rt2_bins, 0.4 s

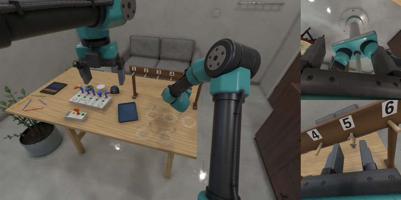R 617 -580 240, 73 -69 -1, -68 -72 -16, 34. L 439 -93 514, 0 0 -100, -51 -86 0, 94. Camera 46 -40 732, 69 -36 -63, -47 -88 0

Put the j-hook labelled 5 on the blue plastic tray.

0 138 118 125 128 128 126 162 128 128 128 128 128 128 0
